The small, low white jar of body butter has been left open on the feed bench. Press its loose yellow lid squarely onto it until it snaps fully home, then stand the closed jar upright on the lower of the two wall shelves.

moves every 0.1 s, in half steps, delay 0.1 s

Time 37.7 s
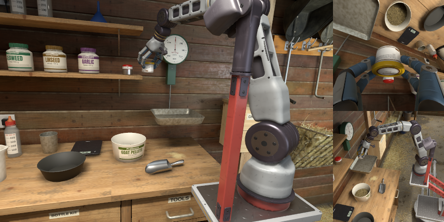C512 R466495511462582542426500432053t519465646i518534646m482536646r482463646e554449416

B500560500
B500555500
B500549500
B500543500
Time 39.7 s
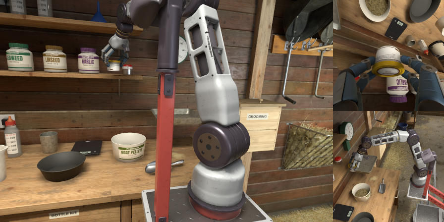C512 R430495502462582542426500432053t518465646i518534646m482536646r482463646e518449407

R492500527500502500500
R486500549500504500500
R482498565500506500500
R474502579500508500500
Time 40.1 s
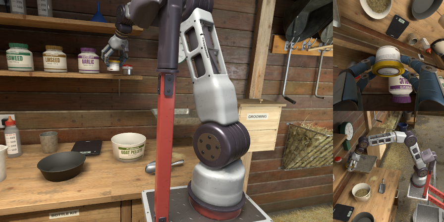C512 R427495512463582543425500434053t518465646i518534646m482536646r482463646e512453414

R465502588502508501500
R460504580
R459508564
R469512542
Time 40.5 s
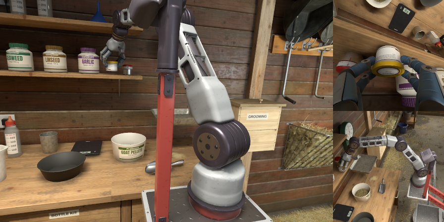C512 R419496528464582544422500437053t518465646i518534646m482536646r482463646e501463429

R481518526
R492514509
hold
R500500500
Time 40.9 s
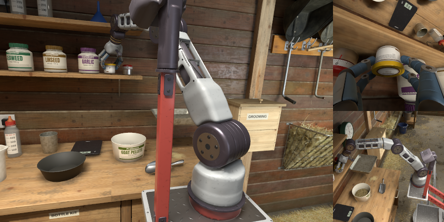C512 R416499531464582545422500437053t518465646i518534646m482536646r482463646e499467433

hold
hold
R501502498
R500506500
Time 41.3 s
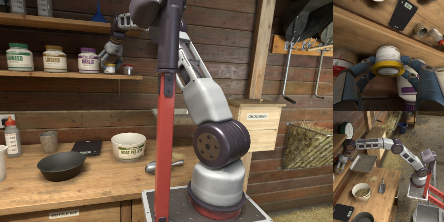C512 R416499531464582545422500437053t518465646i518534646m482536646r482463646e499466432

R500510500
R500512500
R501510498
R500510500
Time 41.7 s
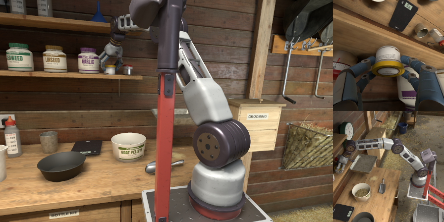C512 R416501531464582545422500437053t518465646i518534646m482537646r482463646e499466432

R500498500
hold
hold
hold
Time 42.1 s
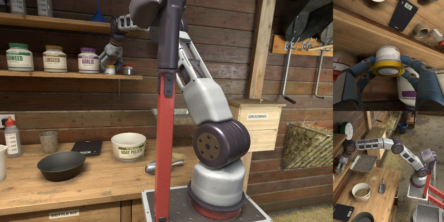C512 R416501531464582545422500437053t518465646i518534646m482537646r482463646e499466432

R500500500
hold
Rt500508499i501487497m501486498r501513498
Rt500503500i500496500m500495500r500504500
Rt500499500i500501500m500501500r500499500
hold
Rt500499500i500501500m500501500
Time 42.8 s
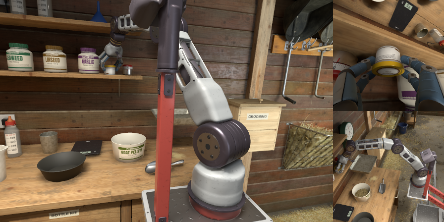C512 R416501531464582545422500437055t518464647i518535647m482538647r482461647e499466432

Rr500500499
Rt500497500i500503500m500503500r500498500
Rt500493500i500509500m500507500r500493500
Rt500490500i500512500m500509500r500489500
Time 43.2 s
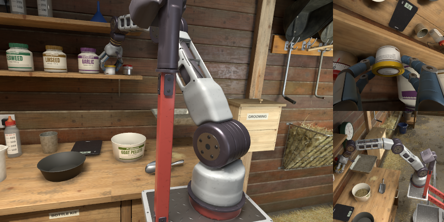C512 R416501531464582545422500437059t518462647i518537647m482540647r482459646e499466432

Rt500491500i500510500m500508500r500491500
Rr500496500
Rm500502500
R501500498r500501500
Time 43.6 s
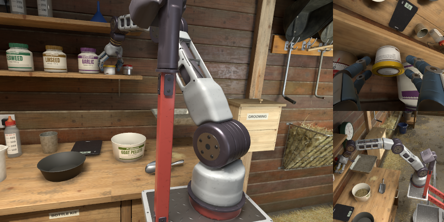C512 R416501531464582545422500437080t518452647i518548647m482548647r482450647e499466432

R508496491
R515492481
R524486470
R530484462
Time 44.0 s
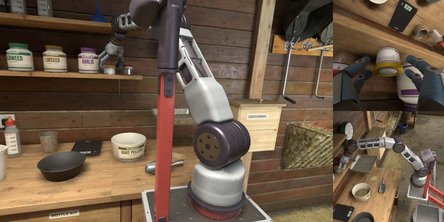C512 R419500528464582545422500437080t518452647i518548647m482548647r482451647e502462428

R540476449
R547472441
R550470436
R549472438
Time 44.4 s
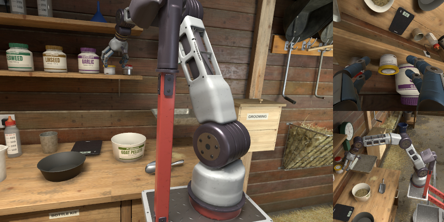C512 R429494516464582545422500437080t518452647i518548647m482548647r482451647e512454416

R545474445
R538478453
R529484464
R520488472
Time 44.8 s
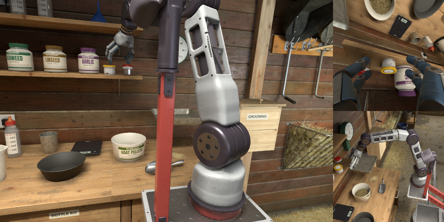C512 R437490506464582545422500437080t518452647i518548647m482548647r482451647e520449406

R511494485
hold
hold
hold
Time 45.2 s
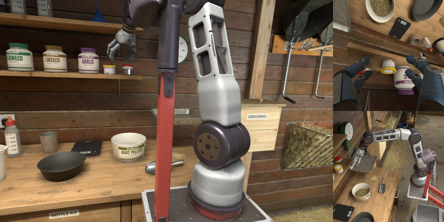C512 R438489504464582545422500437080t518452647i518548647m482548647r482451647e522448404

hold
hold
hold
hold
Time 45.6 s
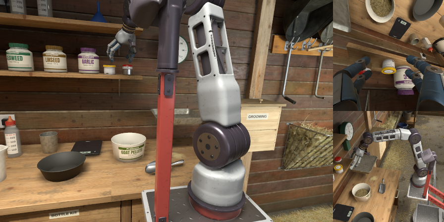C512 R438489504464582545422500437080t518452647i518548647m482548647r482451647e522448405

hold
hold
hold
hold
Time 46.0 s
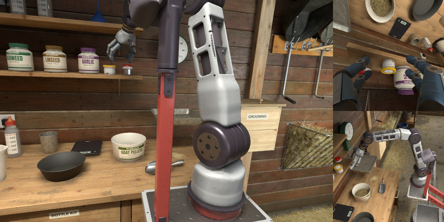C512 R438489504464582545422500437080t518452647i518548647m482548647r482451647e522448405

done
